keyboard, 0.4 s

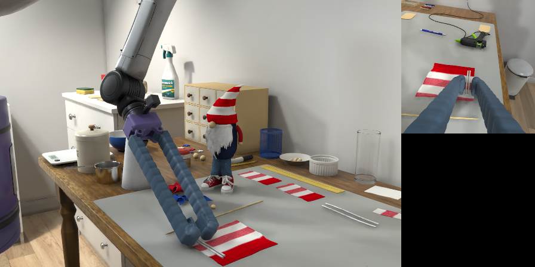R -10 361 779, 46 63 -63, -81 -1 -59, 17. Camera 391, 0 20 98, 100 1 0

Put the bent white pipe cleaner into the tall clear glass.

> a1 f1 x6
